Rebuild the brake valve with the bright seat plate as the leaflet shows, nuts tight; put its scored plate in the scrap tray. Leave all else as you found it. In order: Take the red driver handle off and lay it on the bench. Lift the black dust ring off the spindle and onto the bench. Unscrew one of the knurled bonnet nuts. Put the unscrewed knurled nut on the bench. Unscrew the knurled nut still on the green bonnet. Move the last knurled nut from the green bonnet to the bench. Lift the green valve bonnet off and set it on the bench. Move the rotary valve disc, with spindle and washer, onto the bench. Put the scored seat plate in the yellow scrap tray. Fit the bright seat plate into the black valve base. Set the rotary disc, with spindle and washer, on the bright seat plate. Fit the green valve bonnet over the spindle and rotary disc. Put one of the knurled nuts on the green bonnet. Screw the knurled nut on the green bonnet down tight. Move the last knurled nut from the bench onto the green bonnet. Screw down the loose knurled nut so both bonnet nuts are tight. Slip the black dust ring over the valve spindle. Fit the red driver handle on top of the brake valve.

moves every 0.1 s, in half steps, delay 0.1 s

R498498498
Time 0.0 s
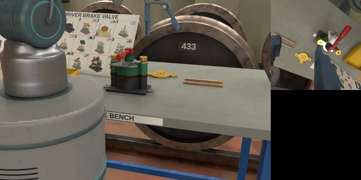C519 R513542530500600500400500505090e465425467

R496486498
R492470496500500500460
R476468493500504500460
R455482489500512502464
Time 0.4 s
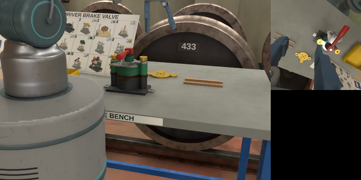C519 R512538530500600500400500506064e464424466

R429500487500520502500
R410514482502524504500
R405526481503524504500
R415532481501524504500
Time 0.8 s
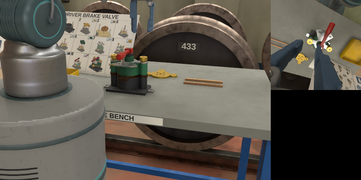C519 R497539527498600500402498519040e458421462

R442536489501516504500
R469540494
R488530495501502502500
R497514497
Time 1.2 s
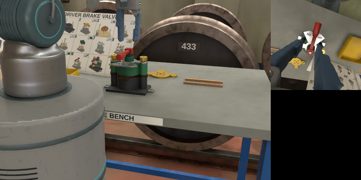C519 R487547525497600501404496529040e454420461

hold
hold
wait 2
R497496497
hold
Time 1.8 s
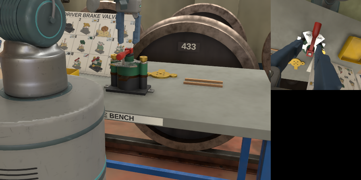C519 R488548525496600501404496529040e455421462

hold
R497496497
hold
hold
R497500499
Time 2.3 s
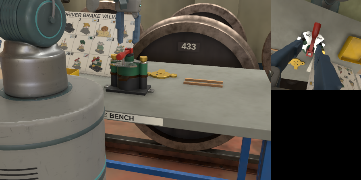C519 R487548525496600501404496529040e455421462

R499512498
R499528498
R500544500500498500500
R500548500
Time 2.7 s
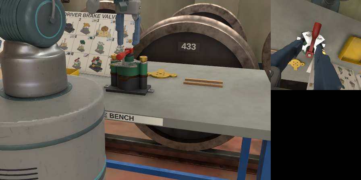C519 R487551525496600501404496529040e456421464

R502540499
R503526495502500499500
R501512496
R499502496
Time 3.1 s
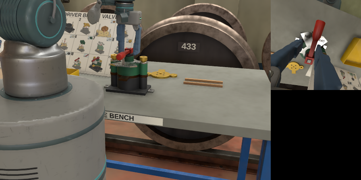C519 R488559525496600501404496528040e459424469

hold
R497496499500500500460
hold
hold
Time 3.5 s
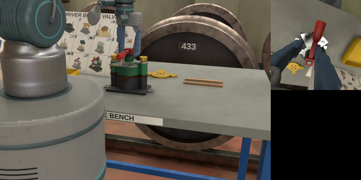C519 R488560525496600501404496528039e459424469

R499498498
hold
hold
R497494499
R497478499
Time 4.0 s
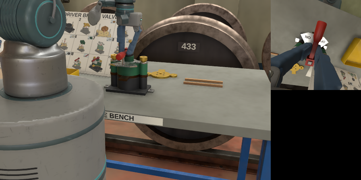C519 R488560525496600501404496528013e459424469

R497456499
R499438498
R503436495
R516458491498500501500
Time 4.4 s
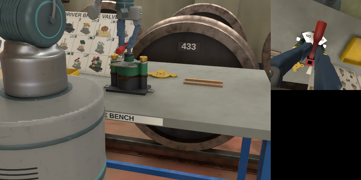C519 R488555525496600501404496528013e457422465

R533484486496500501500
R557512476492500502500
R580526469490500503500
R594536460490500501500
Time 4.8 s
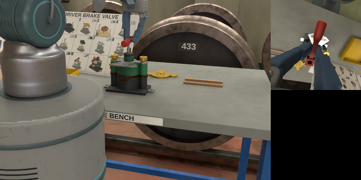C519 R495549523495600499404496528013e459422463

R601538460490500501500
R600538458490500501500
R600538458488500502500
R602538458487500500500
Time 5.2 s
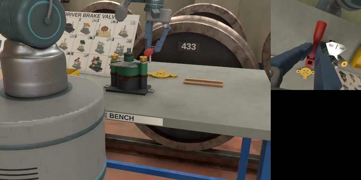C519 R515557515492599492404494529013e472428468

R602538458487500500500
R600538458489500499500
R601538460490500501500
R601536460490500501500
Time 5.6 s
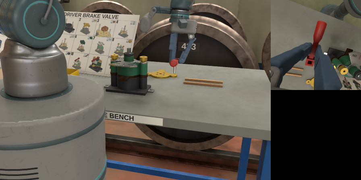C519 R536565507490598485404495529013e487438472

R603538459488500502500
R601538460487500500500
R601538460489498499500
R601536460489498499500
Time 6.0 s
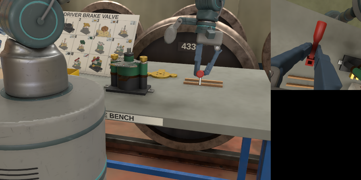C519 R556573499488597477405495530013e502451473

R599536461490500501500
R587534465490500501500
R569534472492500500500
R541540483
